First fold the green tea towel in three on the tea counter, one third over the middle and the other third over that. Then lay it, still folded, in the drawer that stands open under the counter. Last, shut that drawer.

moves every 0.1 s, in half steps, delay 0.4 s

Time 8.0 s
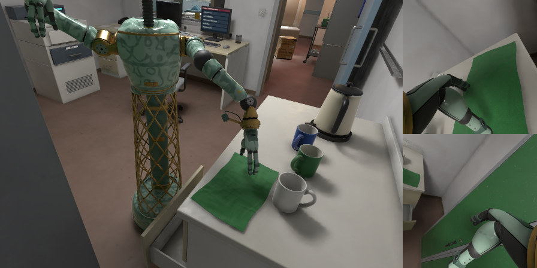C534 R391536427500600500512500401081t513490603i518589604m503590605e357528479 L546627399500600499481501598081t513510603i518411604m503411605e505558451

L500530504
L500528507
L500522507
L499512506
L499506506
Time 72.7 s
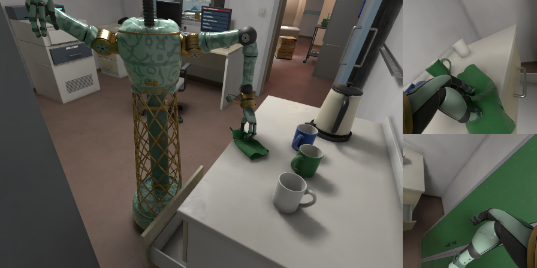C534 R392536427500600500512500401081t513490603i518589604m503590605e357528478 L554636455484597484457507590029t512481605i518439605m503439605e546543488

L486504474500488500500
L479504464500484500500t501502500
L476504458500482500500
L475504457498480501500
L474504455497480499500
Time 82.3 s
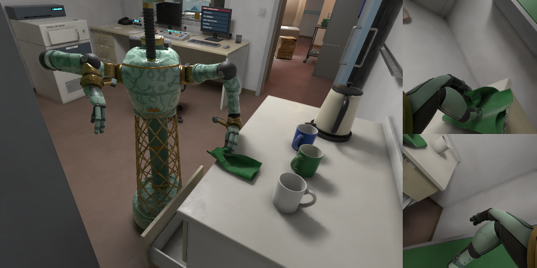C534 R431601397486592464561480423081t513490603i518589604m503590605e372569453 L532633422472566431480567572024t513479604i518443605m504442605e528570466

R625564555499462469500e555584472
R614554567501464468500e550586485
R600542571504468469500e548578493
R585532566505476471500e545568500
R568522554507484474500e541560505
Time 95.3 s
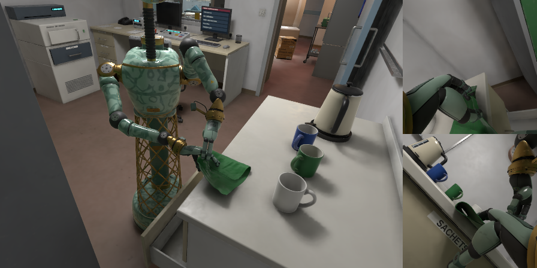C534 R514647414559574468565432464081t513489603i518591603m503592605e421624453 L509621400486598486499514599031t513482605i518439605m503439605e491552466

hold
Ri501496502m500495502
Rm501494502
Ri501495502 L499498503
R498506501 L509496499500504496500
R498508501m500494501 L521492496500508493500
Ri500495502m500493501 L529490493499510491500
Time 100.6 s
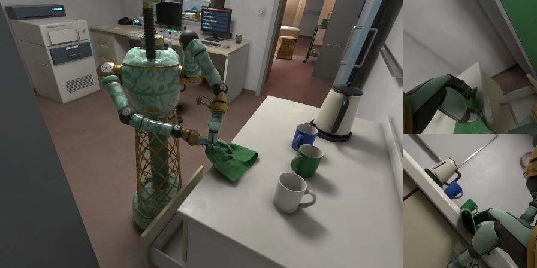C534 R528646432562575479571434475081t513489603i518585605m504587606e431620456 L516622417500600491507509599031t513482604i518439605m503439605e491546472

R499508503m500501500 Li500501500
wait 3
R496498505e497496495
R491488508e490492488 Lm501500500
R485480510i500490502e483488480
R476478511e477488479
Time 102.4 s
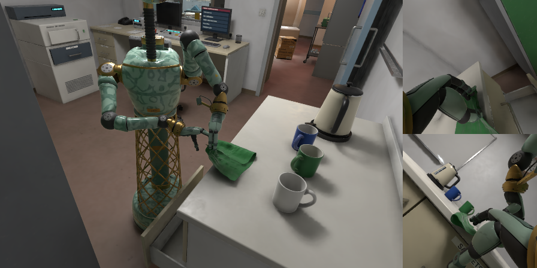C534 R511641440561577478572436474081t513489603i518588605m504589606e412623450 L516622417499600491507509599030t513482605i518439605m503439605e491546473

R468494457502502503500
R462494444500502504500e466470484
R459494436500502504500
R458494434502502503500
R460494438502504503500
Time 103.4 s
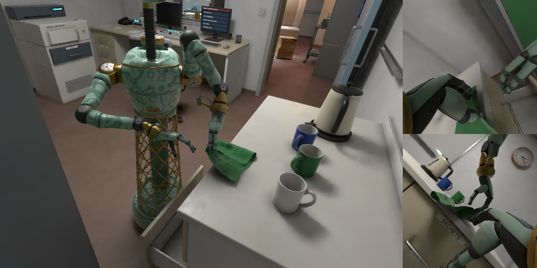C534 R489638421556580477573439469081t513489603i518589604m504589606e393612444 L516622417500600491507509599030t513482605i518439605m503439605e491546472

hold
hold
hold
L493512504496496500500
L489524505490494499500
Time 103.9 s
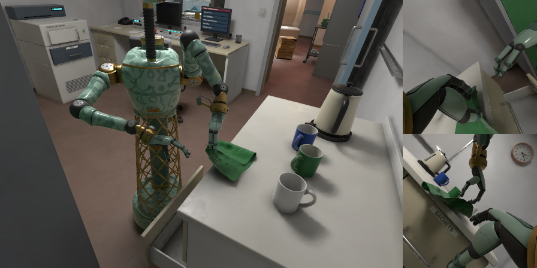C534 R485638415554581477574441468081t513489603i518589604m504589606e391607442 L516622417499600491507509599030t513482605i518439605m503439605e491546473

L486530504487494499500e498516482
L486532504486492500500e501518480
L485532507486492500500e499522477
L488534508486492500500e500524474
L487534506484492501500e503528472
L487532506486492500500e503530472
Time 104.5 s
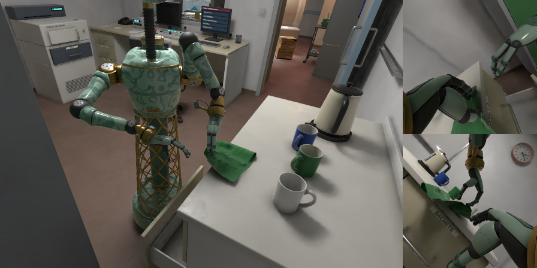C534 R485638415554581477574441468081t513489603i518589604m504589606e391607442 L515627417500599485504515599030t513482605i518439605m503439605e490548471

L489530505488494500500e507528474
L489526505488494500500e512526478
L493514504e509518487
L498504504e506508494
hold
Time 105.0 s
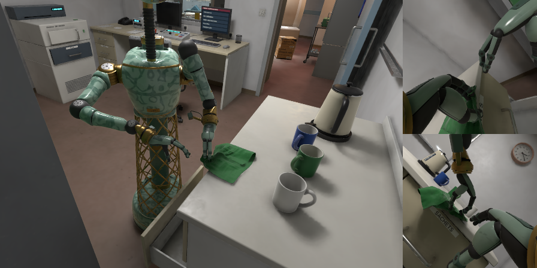C534 R485638415554581477574441468081t513489603i518589604m504589606e391607443 L511636417502596471496529596030t513482605i518440605m503439605e490554464

hold
hold
hold
L500498500
hold
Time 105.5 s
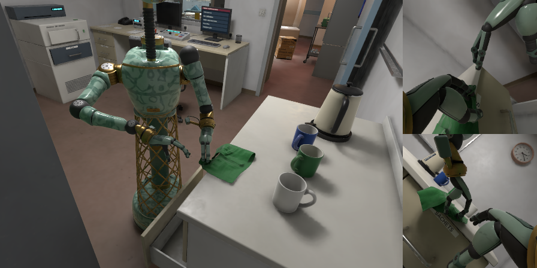C534 R485638415554581477574441468081t513489603i518589604m504589606e391607443 L510640418503594466493534594030t513482605i518440605m503439605e491557462

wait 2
R519500488501496502500
R539502472501492502500
R553502464501492502500
R558502461501492502500
R555502472499492503500
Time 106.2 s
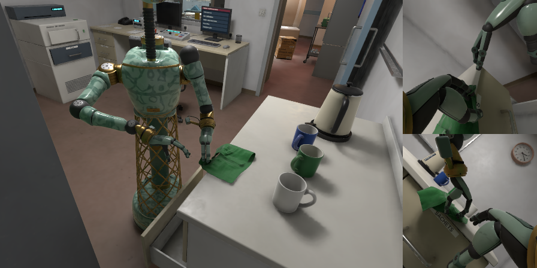C534 R485638415554581477574441468081t513489603i518589604m504589606e391607443 L510639417503594466493534594030t513482605i518440605m503439605e492557462

R548506486499494503500
R537510498501496502500
R527512502500496500500
R515516505
R506518506
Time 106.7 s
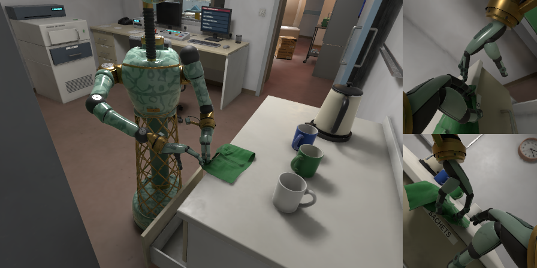C534 R500639405554582483578443474081t513489603i518589604m504589606e410599440 L511640417503594466493534594030t513482605i518440605m503439605e491557462

R502518506
R499518506
R498514504
R499510506
hold
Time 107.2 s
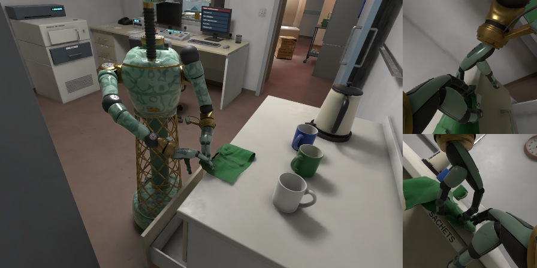C534 R507643405554583485579444476081t513489603i518589604m504589606e422601443 L510639417503594466493534594030t513482605i518440605m503439605e491557462

hold
hold
R496504505i499498501m500496501 Le515498502
Ri499497501 Le543492508
Rm500495501 Le561488513
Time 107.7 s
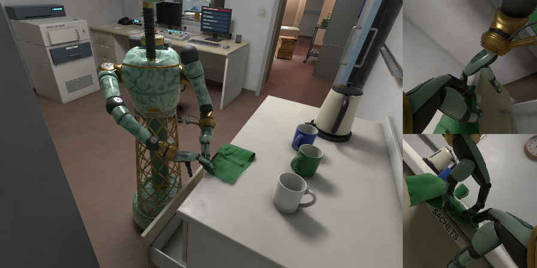C534 R508646405555582484579443476081t513489603i518591604m504592605e424604445 L510639418503594466494534594030t513482605i518440605m503439605e491557462

Le567492516
Ri500497501m500495501 Le568498518
Ri500496501m500494501 Le567504519
Le564508518
L494500502497496499500e544512510
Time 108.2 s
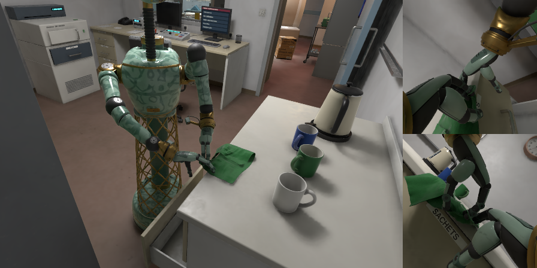C534 R508646405555582484579443476081t513489603i517590604m503592605e424604445 L510639418503594466493534594030t513482605i518440605m503439605e503554465

L488502503493490497500
R495508503i501497501m501495501 L478504507492484495500
L469506511490476492500
L465506515489472490500
R496510505m500494501 L466506514491476489500
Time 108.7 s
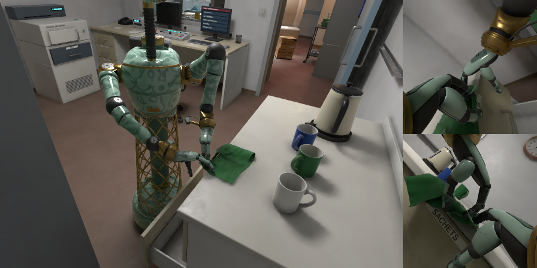C534 R508646405555582484578443476081t513489603i517589604m503590605e424604445 L510639418504594465491535593030t513482605i518440605m503439605e515556468

L471504514492482491500
L476502515494488494500
L478500514498494497500
Rm499495502 L478500514499496498500i501505500
Ri500497501 L477500517498496497500i502508500
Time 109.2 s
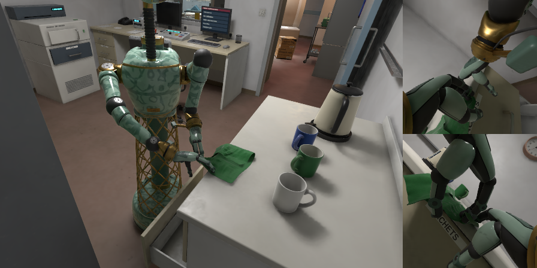C534 R508646405555582484578442476081t513489603i518589604m504590605e424604445 L503641420518590460476544587031t513482605i517439605m503439605e502559460

L479500518498498497500i502511499
R497512502502502506500m498498502 L477498517499500498500i502515498
Ri499501499m497500501 L477498517499500498500i502517498
Rm497501501 L477498517498502497500i502520497
Ri498503498m496503501 L478498514498502497500i502524497
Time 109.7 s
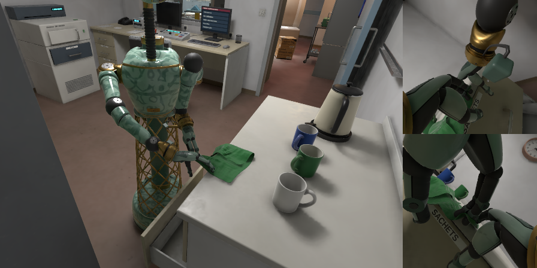C534 R508645405556581484578442477081t513489603i518587605m505587605e423605445 L499641423526587459470548583035t513482605i516430606m503439605e495562458

Ri498502499m498501501 L488498510i500509498
R499510503i499501499m499499501 L496500505i499496501
Ri499500499 Li499492502
Ri499500499 Li500493502
R499508503
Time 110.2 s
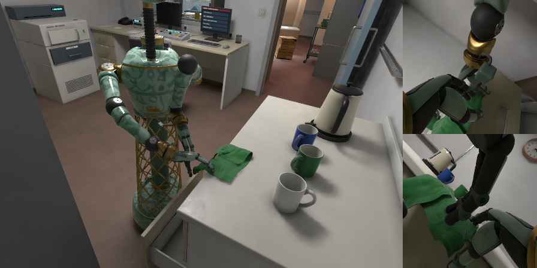C534 R507646405556581484578442477081t513489603i518588605m503590606e424605445 L494641427529586459470549581027t513482604i518446604m503439605e490564457

Ri500500499m501495500 Li500498500
Ri500500499
Ri500500499
Ri500500499m501494501
Ri500500499m501493501 L501502502
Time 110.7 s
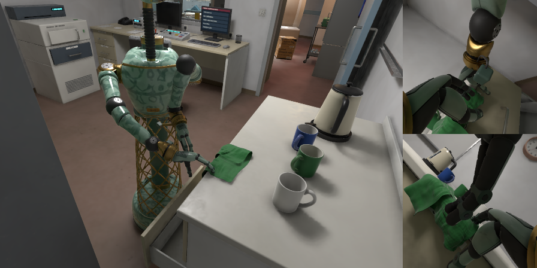C534 R507646405555582484578442476081t513489603i517590604m502592606e424605445 L493641428529586458470550581030t513482605i518440606m503439605e489564457

Ri500500499
Ri500500499
Ri500500499m501492502
Ri500500499
Ri500500499
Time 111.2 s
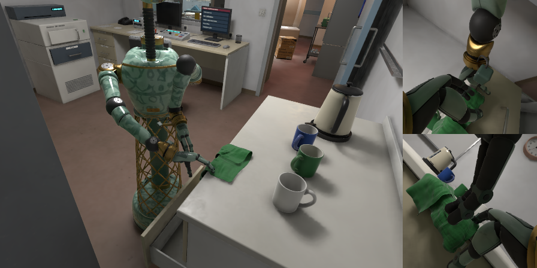C534 R508646405555582484578443476081t513489603i517591604m503592605e424604445 L494641427529586458470550581030t513482605i518439605m503439605e489564457

Ri500501499m501491502
hold
Rm502490502
Ri501501499
Ri501501499
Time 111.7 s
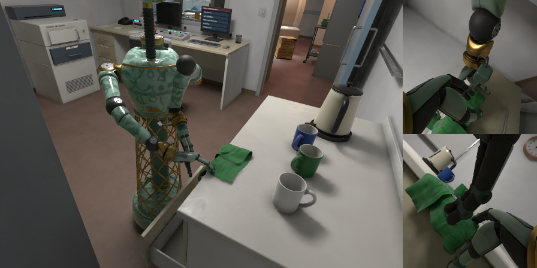C534 R508646404555582484578443476081t513489603i518590604m503592605e424604445 L494641427529586458470550581030t513482605i518439605m503439605e489564457

Ri500501499m501489502
Ri500501499
Ri500502499
hold
Ri500502498m500488502 L503500501t500501500i500499500m500499500
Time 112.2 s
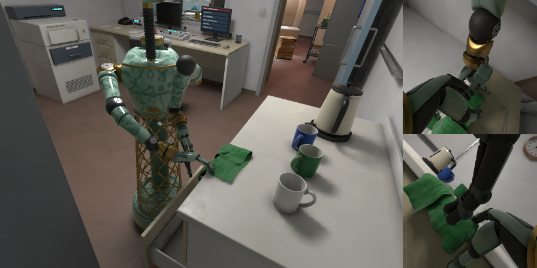C534 R508646404555582484578443476081t513489603i518590604m504591605e424604445 L494641427529586458470550581030t513482605i518439605m503439605e489564457

L511492495502500503500
L522482490507502507500t500503500i500497500m500497500
Ri500502498 L538470485515506512500t500503500
Ri500502498m501487502 L551462479520508516500t500503500i500497500m500497500
Ri500502498 L560464478520508516500t500504500i500496500m500496500
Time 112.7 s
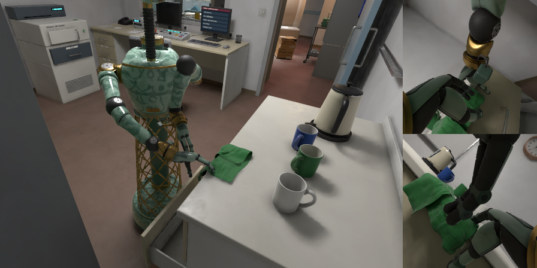C534 R508646404555582484578443476081t513489603i518591604m504591605e424604445 L494641427529586458470550581030t513482604i518439605m503439605e489564457

Ri500502498 L564470481520506513500i500497500
Ri500502498 L564478485519506511500t500505500i500496500m501496500
Ri500503498m501487502 L565484487518504510500t500503500
Ri500503498 L569488489519502507500t500505500i500495500m500495500
Ri500503498 L569490489519502507500t500503500i500498500m500497500
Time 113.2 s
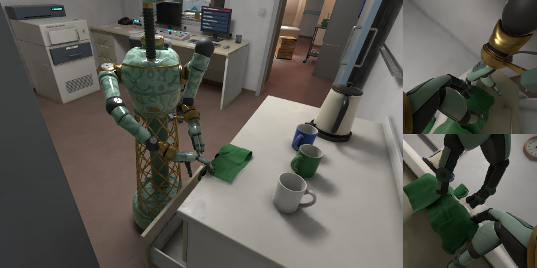C534 R508646404555582483578443476081t513489603i518591604m503591605e424604445 L505633423516594470469534589038t512486604i518435605m503435605e507550470

Ri500503498 L567492490517502508500t500505500i500495500m500495500
Ri500503498 L565492490517502508500t500503500i500497500m500498500
Ri500503498m500486502 L552492493515502505500t501504500i500496500m500496500
Ri500503498 L537494495509502504500
Ri500503498 L519498500507502503500i500498500
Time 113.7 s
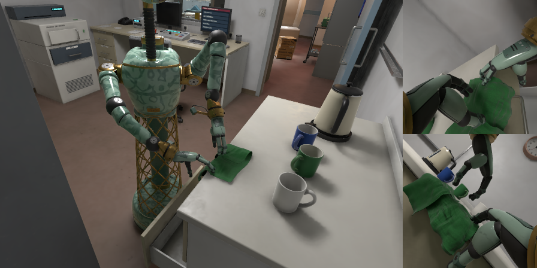C534 R508646404555582483578443476081t513489603i518591604m504590605e424604445 L526629419505599489471513595050t512492605i518429605m504429605e518546481

Ri500503498
Ri500503498 L498500501t500501500
Ri500503498m501486502
Ri500503498
Ri500501499
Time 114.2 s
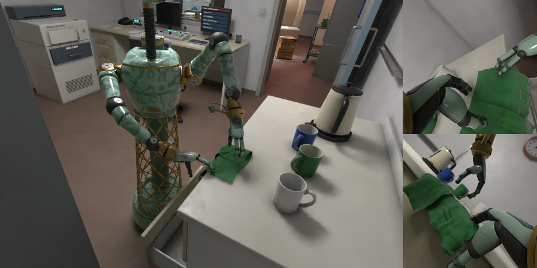C534 R508646404555582483578443476081t513489603i518591604m503590605e424604445 L537627417500600499473501596059t513496605i518425605m504425605e518547479

L496500500
hold
L496500500
Ri501501499
hold
Ri501501499m501486502
Ri500500499 L496504500
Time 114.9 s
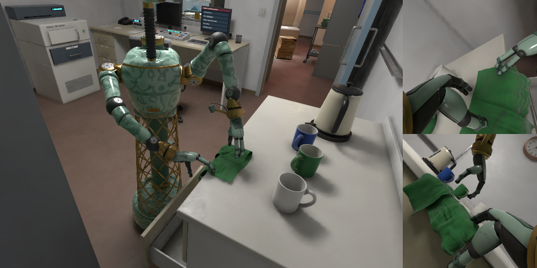C534 R508646404555582483578443476081t513489603i518590604m503590605e424604445 L536627417501600499473501596060t513497605i518425605m504425605e518547479

Ri500500499 L490512499
Ri500500499 L486522497
Ri500501499 L482528495503500501500
Ri500501499 L482530495
Ri500501499 L486528497
Ri500502499 L491524501
L497522502501500502500
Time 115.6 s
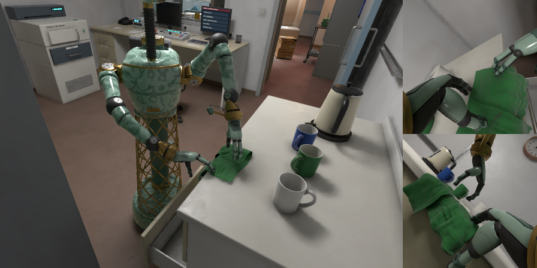C534 R508646404555582483578442476081t513489603i518589604m503590605e424604445 L535630417501600499473501596060t513497605i518425605m504425605e518548477

Ri500502498 L498516501
Ri500502498 L498508501
R494502506i500503498
R489490505
R475478502i500502499 L504506502t500499500i500501500m500500501
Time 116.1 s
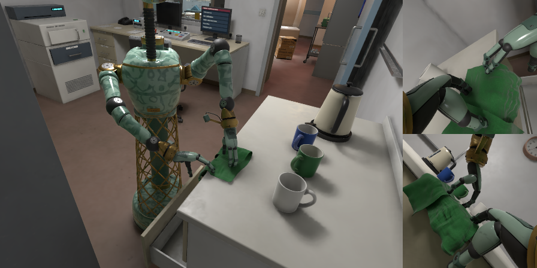C534 R508646404555582483578442476081t513489603i518590604m504590605e424604445 L532637416500600501472499596060t513497605i518425605m504425605e519552473

R456468502i500501500m500492500 L515506505502498499500
R438470504i500501500m500501500 L523506507t499496500i500502500m500501500
R423482509i500501500m499510499 L530506509500496500500t500489500i500507500m500503500
R413492513m499512499 L535506511t500482499i499512500m500506500
R410498515 L537506510500496500500t500480498i499513499m500507499
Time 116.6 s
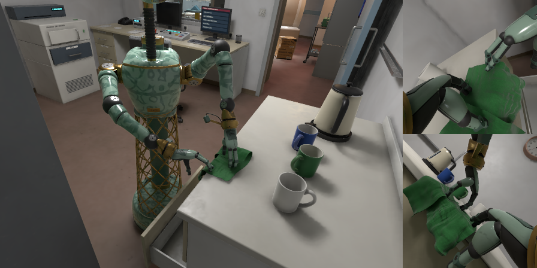C534 R505643405554582484579443476081t513489603i518589604m504580607e420602443 L532638416500600500473499596060t513498604i518425605m504425605e520553473

R406502517m500504499 L536506508500496500500t499486498m500507499
R406506520 L534506509500496500500t499493499i500506499m500507500
R405508523 L534504509t499499500i500502500
R405510525 L534504509502496499500t499506501i500496501m499499501
R403510527 L533504510t499512502i500491501m499494501
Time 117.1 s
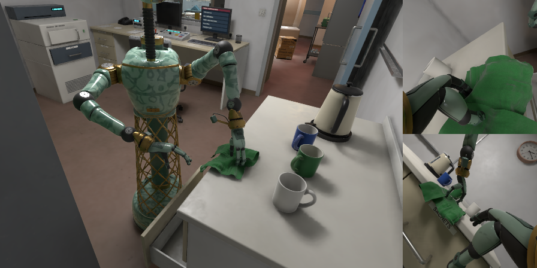C534 R484638406554583484579444476081t513489603i518589604m503588606e396597440 L540638417500600501470499595038t514484604i518435605m504431605e524554475

R405510525e433484540 L530504509500496500500t499513501i500490501m500492501
R406510524e440478543 L526504507t499512501i500491501m500493501
R406510524 Lt498509500i500494500
R406510524 Lt498506500i500495500m500497500
R405510523
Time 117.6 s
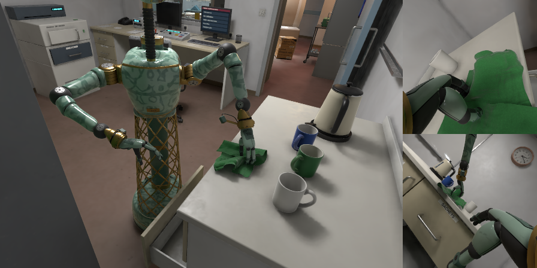C534 R457640412554583483579444476081t513489603i518589604m504589605e371597448 L549638418500600501467499594033t514482604i518438605m503435605e528556477

R404510524
R404510524 Lt500496500i500501500m500501500
R405510523 Lt501488500i500507500m500504500
R405510523 Lt501481498i500512499m500506499
R405510523 Lt501480497i500513499m500507499
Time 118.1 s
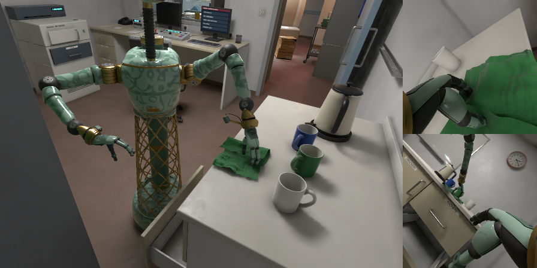C534 R431642419554582483579443476081t513489603i518589604m504589605e356593463 L552638419500600501466499594053t512494604i518428605m504429605e529557477

R410510522 Lt501488498m500506500
R424508518 Lt500496500m500505501
R445506514 Lt500501501m500504501
R469502511 Lt500502501i500501500m500503500
R487500506 Lt500503501m500503500
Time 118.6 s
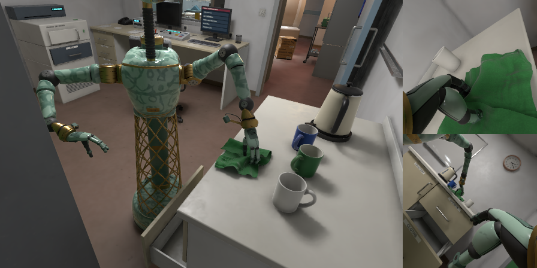C534 R405645425554582484579443476081t513489603i518589604m504589605e348593478 L552638419500600501466499594031t513479603i517438605m504434604e529557477

hold
Li500500501
Lt500503501
hold
hold
